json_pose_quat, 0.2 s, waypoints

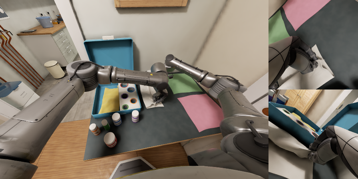R 655 -218 42, 5 41 -91, 2 91 41, 0, tips 17 39 134, 25 54 135, 6 53 136, -11 51 132. L 471 -234 42, 2 41 -91, 3 91 41, 0, tips 18 -45 132, 24 -61 135, 7 -57 136, -11 -53 131. Base. Head -12 46. Camera 135 -20 541, 68 -14 -72, -20 -98 0
{"right": {"position": [0.655, -0.218, 0.042], "rotation": [0.020, 0.013, 0.978, 0.208], "gripper": 0.000, "thumb": [0.017, 0.039, 0.134], "index": [0.025, 0.054, 0.135], "middle": [0.006, 0.053, 0.136], "ring": [-0.011, 0.051, 0.132]}, "left": {"position": [0.471, -0.234, 0.042], "rotation": [0.005, 0.019, 0.978, 0.209], "gripper": 0.000, "thumb": [0.018, -0.045, 0.132], "index": [0.024, -0.061, 0.135], "middle": [0.007, -0.057, 0.136], "ring": [-0.011, -0.053, 0.131]}, "base": [0.000, 0.000, 0.000], "head": [-0.202, 0.799]}

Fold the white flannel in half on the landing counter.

{"right": {"position": [0.655, -0.219, 0.048], "rotation": [0.020, 0.013, 0.981, 0.190], "thumb": [0.019, 0.058, 0.127], "index": [0.023, 0.044, 0.130], "middle": [0.006, 0.045, 0.132]}, "left": {"position": [0.471, -0.241, 0.048], "rotation": [0.005, 0.014, 0.981, 0.191], "thumb": [0.019, -0.059, 0.127], "index": [0.023, -0.050, 0.131], "middle": [0.006, -0.049, 0.132]}}
